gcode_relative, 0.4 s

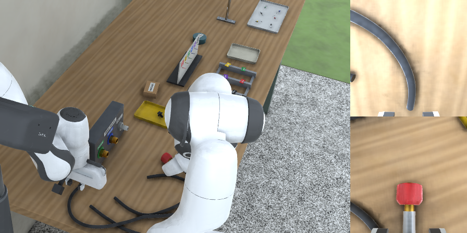R 554 -243 49, 32 53 -79, 86 -52 0, 40. L 366 45 46, 0 0 -100, 20 98 0, 28. Camera -731 -356 1320, 76 8 -64, 19 -98 9

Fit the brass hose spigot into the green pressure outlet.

T1 G91 G1 X5.1 Y7.3 Z-25.5 A0.0 B0.0 C-0.8 S40.0
T2 G91 G1 X0.4 Y2.9 Z-27.5 A0.1 B0.1 C-1.9 S27.5
